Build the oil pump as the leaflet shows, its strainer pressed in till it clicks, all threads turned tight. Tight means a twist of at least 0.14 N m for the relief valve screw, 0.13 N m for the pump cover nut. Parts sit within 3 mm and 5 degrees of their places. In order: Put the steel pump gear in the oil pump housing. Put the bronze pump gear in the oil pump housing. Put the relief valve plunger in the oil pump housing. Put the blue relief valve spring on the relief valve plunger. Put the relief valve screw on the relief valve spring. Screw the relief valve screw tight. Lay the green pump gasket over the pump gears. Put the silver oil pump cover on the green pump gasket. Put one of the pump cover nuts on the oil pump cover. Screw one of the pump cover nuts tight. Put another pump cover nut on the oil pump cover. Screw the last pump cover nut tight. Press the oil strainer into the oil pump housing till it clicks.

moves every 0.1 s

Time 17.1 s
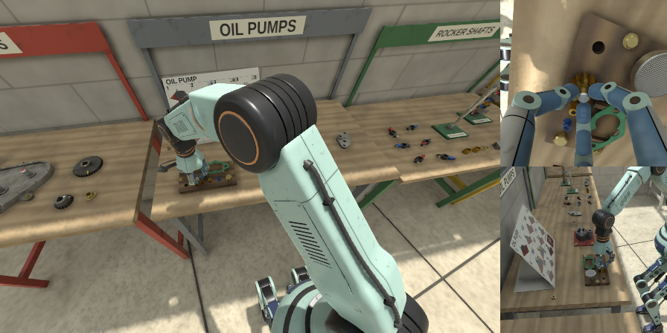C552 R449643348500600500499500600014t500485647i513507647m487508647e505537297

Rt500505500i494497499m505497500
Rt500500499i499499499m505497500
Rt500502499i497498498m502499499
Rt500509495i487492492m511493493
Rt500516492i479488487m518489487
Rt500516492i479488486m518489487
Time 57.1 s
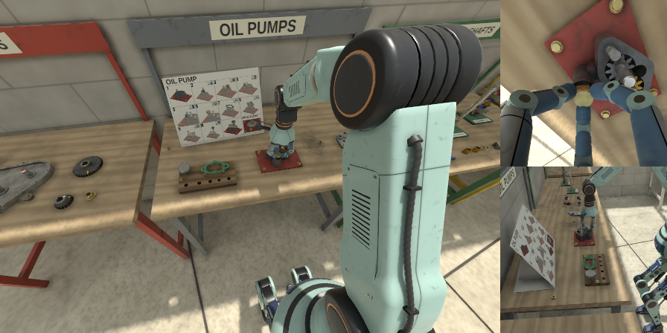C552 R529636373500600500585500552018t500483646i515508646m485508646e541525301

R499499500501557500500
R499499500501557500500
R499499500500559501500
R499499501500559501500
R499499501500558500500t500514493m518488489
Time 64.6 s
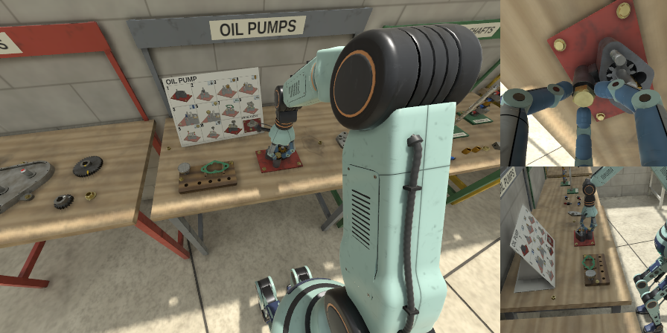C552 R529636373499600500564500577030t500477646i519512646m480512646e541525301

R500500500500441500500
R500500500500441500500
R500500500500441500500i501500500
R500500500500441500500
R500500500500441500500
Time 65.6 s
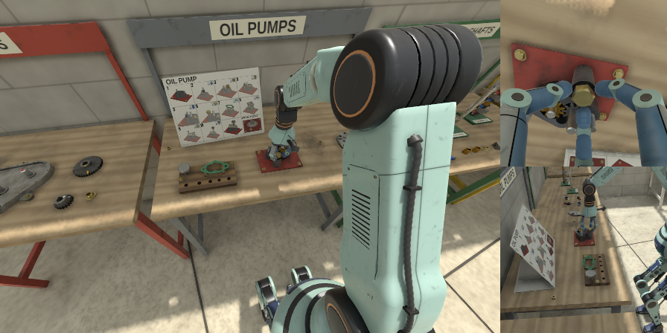C552 R529636373500600500400500502031t500477646i520512646m480512646e541525301

R500500500500440500500
R500500500500441500500t500509500i496498500m504498500
R500500500500441500500
R500500500500456500500t500503500m504498500
R500500500500480500500t500497500i496498500m504497500
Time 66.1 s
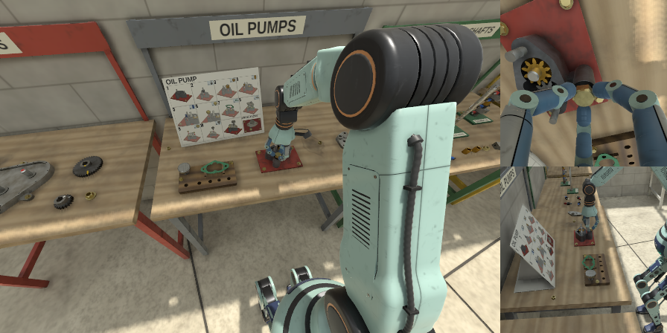C552 R529636373499600500440500420023t500481647i517510646m483510646e541525301

Ri496498500m504497500
Rt500501500i499499500m501499500
Rt500509497i492495495m508496495
R500500500500510500500t500515494i485491491m515492491
R500500500500532500500t500517492i480489488m520489488
R500500500500550500500t500515493m518489489
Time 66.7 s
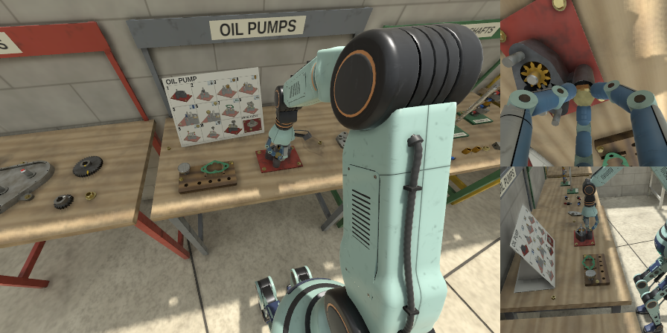C552 R529636373499600500431500428019t500482646i516508646m485509646e541525301

R500500500500556500500
R500500500500558500500
R500500500500558500500
R500500500500558500500
R500500500500558501500
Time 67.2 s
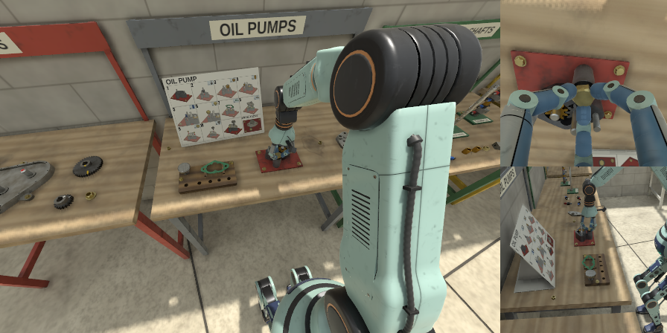C552 R529636373500600500403500525019t500483646i515508646m486508646e541525301

R500500500500558501500
R500499500500558500500
R499499500500557500500
R499500500500558500500
R500500500500558501500
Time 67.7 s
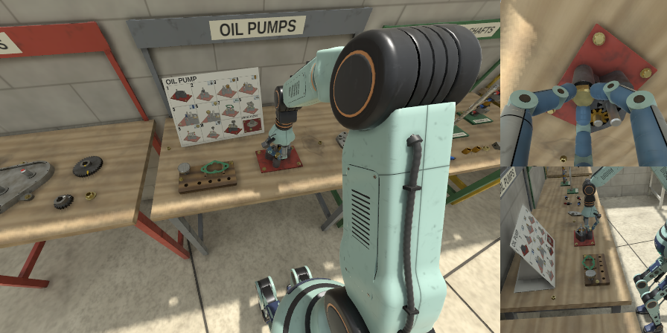C552 R529636373500600500488500599019t500482646i515509646m485508646e541525301

R500500500500558501500
R499500500500557500500
R499499500500557500500
R499499500500558500500
R499500500500558500500
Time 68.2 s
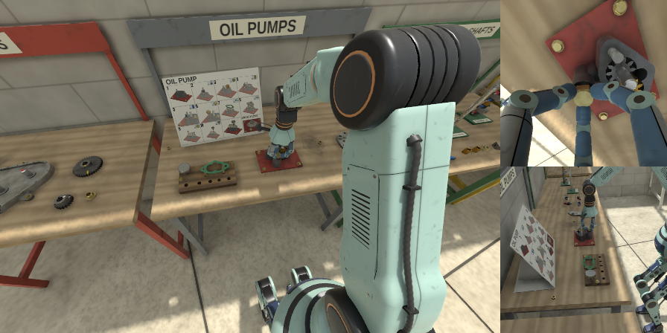C552 R529636373499600500583501556019t500483646i515509646m485508646e541525301

R499500500500558500500
R500499500501558500500
R500500500501557500500
R499500500500557500500
R499499500500559500500
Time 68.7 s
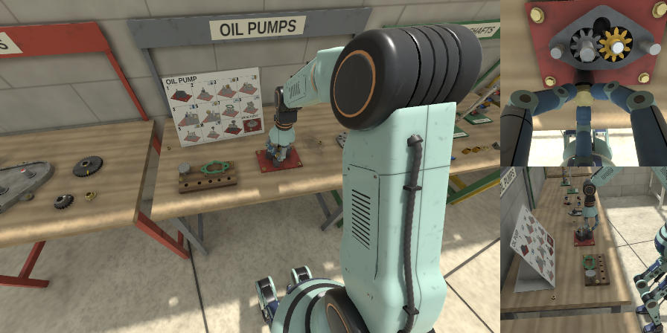C552 R529636373499600500588501452018t500483646i515509646m485509646e541525301

R500500500500558500500
R500500500500549500500t500509496i488494494m511494494
R500499500500524500500t500502499i498499499m502499499
R500499500500501500500t500498500i501501500m499501500
R500500500500480500500t500496500i503502500m497502500
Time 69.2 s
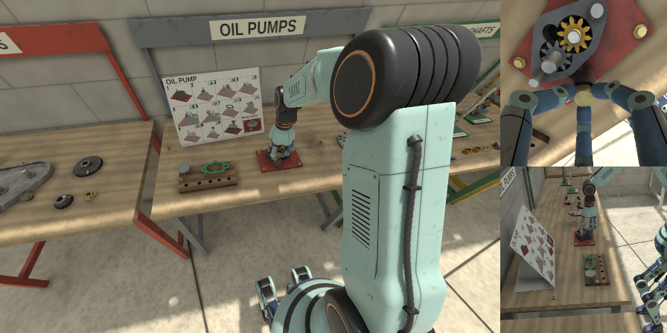C552 R529636373499600500544500410021t500482646i516510646m484509646e541525301

R500500500500464500500
R500500500500450500500m498501500
R500500500500443500500t500499500m498501500
R500500500500441500500i501500500
R500500500500441500500
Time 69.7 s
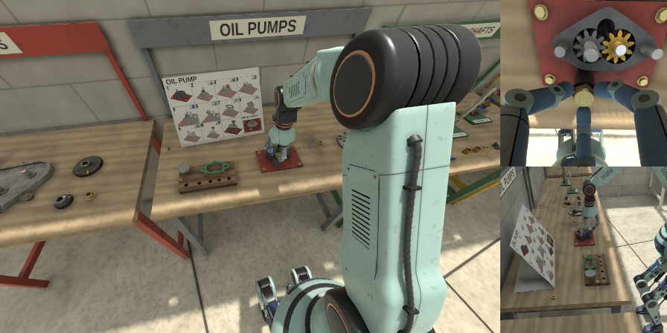C552 R529636373499600500598501479028t500478646i519511646m481511646e541525301

R500500500500440500500t500499500i501500500
R500500500500441500500m499500500
R500500500500441500500t500499500
R500500500500440500500i501500500
R500500500500440500500
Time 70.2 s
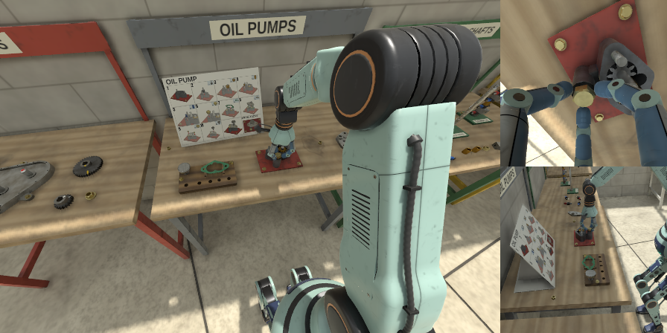C552 R529636373499600500561500579029t500477646i520511646m480511646e541525301

R500500500500440500500
R500500500500440500500
R500500500500441500500
R500500500500440500500
R500500500500441499500
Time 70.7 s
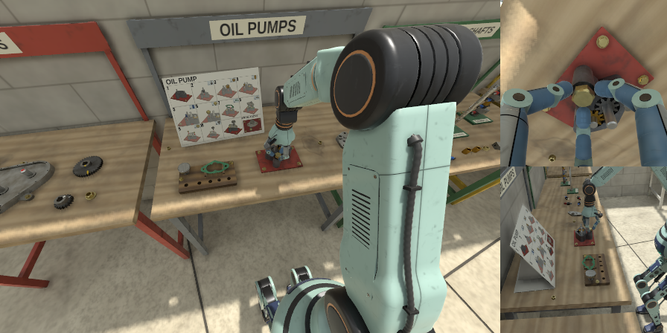C552 R529636373499600500456499590030t500477646i520511646m480511646e541525301

R500500500500440499500
R500500500500441500500
R500500500500440500500
R500500500500440500500
R500500500500441500500
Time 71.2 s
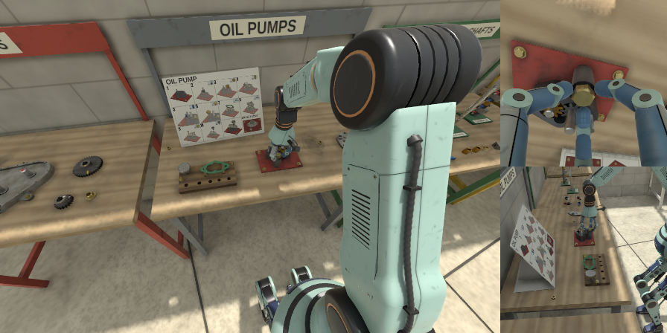C552 R529636373499600500400499499030t500477646i520511646m480511646e541525301

R500500500500441500500t500504500i496498500m503498500
R500500500500440500500
R500500500500449500500m503498500
R500500500501473500500t500498500i496498500m504498500
Ri496498500
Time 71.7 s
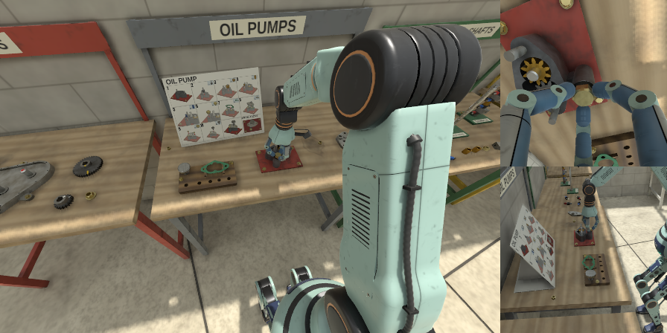C552 R529636373499600500439500420023t500480646i517510647m483509646e541525301

R500500500500499500500i501500500m504498500
Rt500505499i494497497m505497498
Rt500512496i487492493m513493493
R500500500500504500500t500518492i479488487m520489487
R500500500500523500500t500522488i471483479m528484479
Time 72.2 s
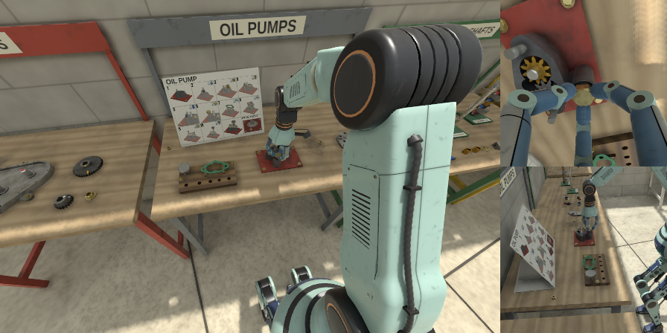C552 R529636373499600500438500421019t500482646i515509646m485508646e541525301

R500500500500543500500t500522487i471483478m528484478
R500500500500554500500m528484479
R500499500500554500500
R500499500500555500500i471484479
R500499500500555500500
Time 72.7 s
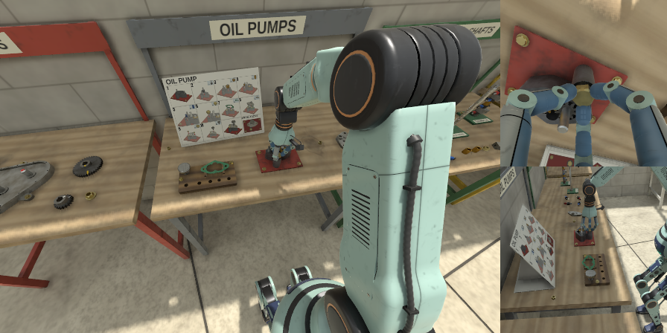C552 R529637373500600500400500502018t500483645i515508646m486508645e541525301

R500499500500555500500
R500499500500554501500
R500499500500555501500
R500499500500555500500
R499499500500555500500
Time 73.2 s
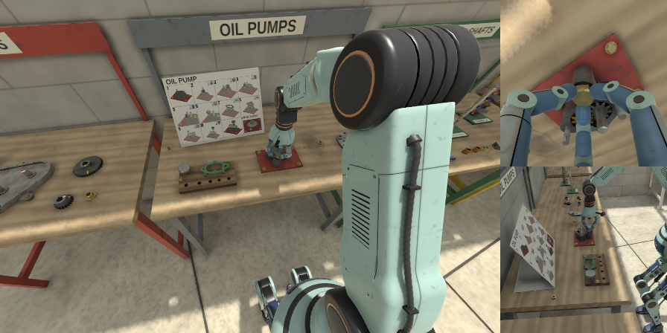C552 R529637373499600500451500587018t500483645i515508646m486508645e541525301

R499499500500554500500
R500499500500554500500
R499499500500552500500
R499499500500541501500
R499499500500530501500
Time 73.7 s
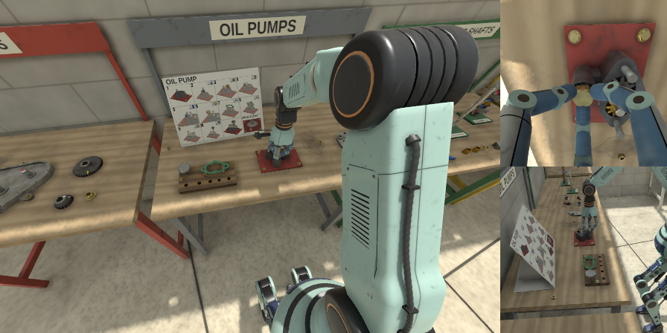C552 R529637373499600500542500591018t500483645i514509646m485508645e541525302

R499499500500523500500
R499499500500522500500
R499499500501522500500
R499499500501522500500
R499499500500521500500
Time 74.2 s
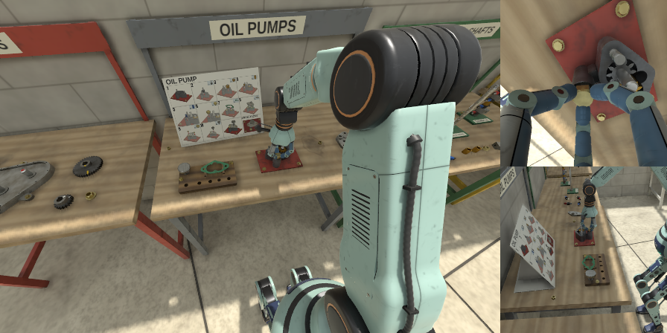C552 R529637373499600501576500565018t500483645i514509646m485508645e541525301

R499499500500522500500
R499499500500523500500
R499499500500522500500
R499499500500522500500
R499499501500521500500i470485478
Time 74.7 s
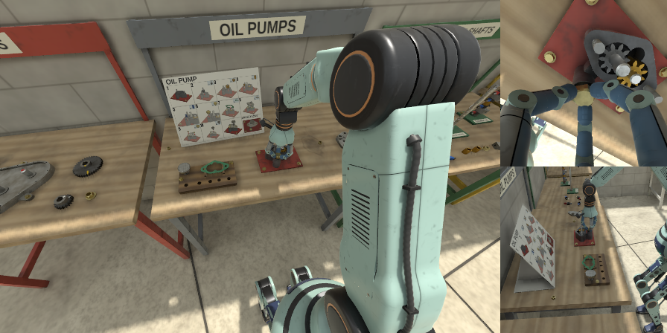C552 R529637373500600500596500529018t500483645i516507646m487510645e541525301

R499499501500516500500
R499499501500511500500i468487478m525482480
R499499501501508500500
R499499501501508500500
R500500500500499500500i467488477m524480480
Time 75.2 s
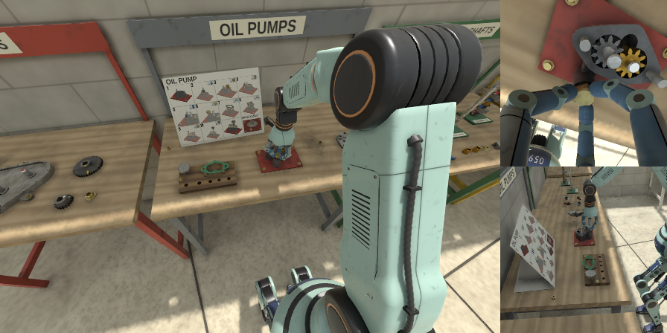C552 R529637373500600501600500508018t500483645i517507646m488511645e541525301

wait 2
Rt500521489i467489477
hold
Rt500516492i473491484m519485486
Rt500505497i490497496m507494496
Rt500499500i501500500m499500500
Rt500497500i502501500m497501500
Rt500497500i502501500m498501500
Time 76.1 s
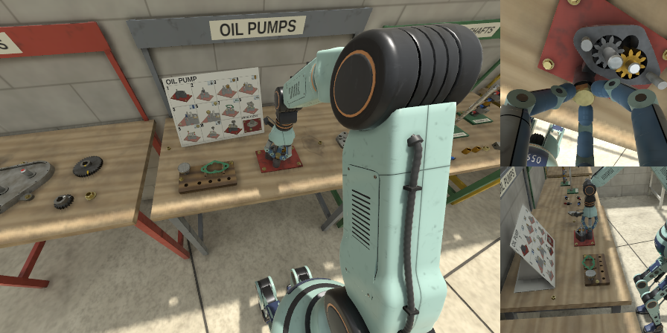C552 R529637373500600500599500512022t500481645i519508647m486511646e541525301

hold
Rm499500500
Rt500501500
hold
Rt500500501i501502500m497501500
Rt500498501m496501501
Rt500497501i501502500
